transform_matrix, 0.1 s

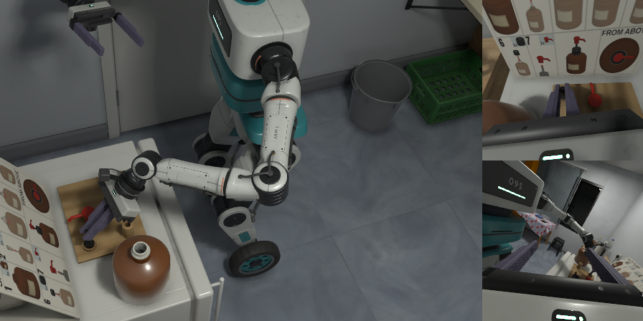R 415 -40 273, -41 91 -7, 86 41 30, 128. L 598 411 74, 64 13 -76, 20 -98 0, 11. Base. Camera 611 1289 1522, -26 -55 -79, -95 30 10
right matrix: -0.297 0.863 -0.408 0.415 -0.061 0.410 0.910 -0.040 0.953 0.295 -0.069 0.273; gripper: 0.128
left matrix: 0.741 0.196 0.642 0.598 0.148 -0.981 0.130 0.411 0.655 -0.001 -0.756 0.074; gripper: 0.011
base: 0.000 0.000 0.000

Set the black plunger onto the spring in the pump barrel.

left matrix: 0.740 0.205 0.640 0.593 0.154 -0.979 0.135 0.414 0.655 -0.001 -0.756 0.097; gripper: 0.009
